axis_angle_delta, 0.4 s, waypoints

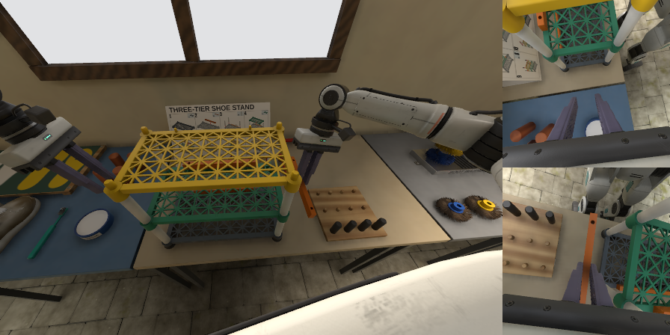R 440 -273 150, -22 22 -95, 16 97 19, 15. L 529 303 219, -6 -26 -96, -98 20 0, 38. Base. Head -15 47. Camera 147 -21 585, 66 -18 -73, -26 -97 0

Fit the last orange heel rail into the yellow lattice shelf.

right position: 0.1 -1.2 14.8; rotation: -0.09 0.05 -0.99 5.7; gripper: 0.0
left position: 0.0 0.0 0.0
base: 0.0 0.0 0.0
